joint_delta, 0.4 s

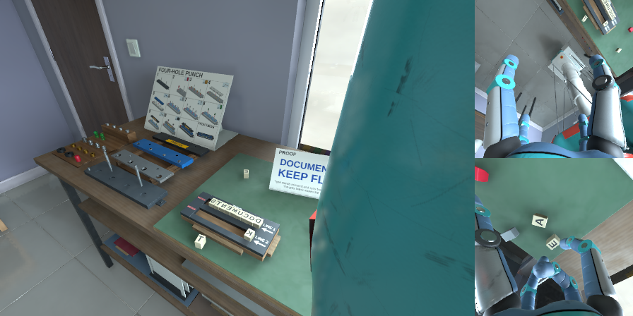R joints -45 33 41 79 57 -72 33, -61 -684 73, 0 0 -100, -1 -100 0, 73, tips 0 -104 100, 21 0 123, 0 -17 79, -22 0 124. L joints 103 16 -68 89 -78 95 4, 348 -67 477, 0 0 -100, 0 -100 0, 126, tips 0 73 123, 73 0 123, 0 -73 123, -73 0 123. Torso joints 650. Base. Head -60 32. Camera 120 -78 466, 42 -73 -53, -87 -50 0

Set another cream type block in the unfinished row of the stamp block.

R522492493462487520509499t500499500i500500500m500500500r501500500 B500500500
